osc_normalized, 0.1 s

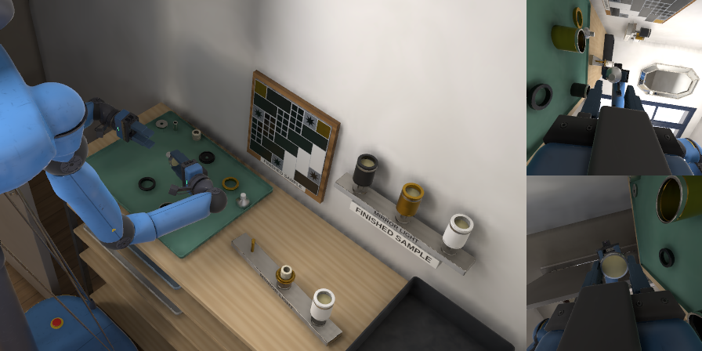R 519 -78 163, 19 97 -12, -5 -11 -99, 47. L 519 52 168, 19 -98 -6, -4 -7 100, 42. Base. Camera -368 -1126 1573, 54 42 -73, 68 -73 8

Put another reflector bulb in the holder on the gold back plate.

[-0.005, -0.137, 0.001, -0.102, 0.041, -0.044, 0.12, 0.000, 0.056, 0.032, 0.090, -0.045, 0.054, 0.11, 0.000, 0.000, 0.000]
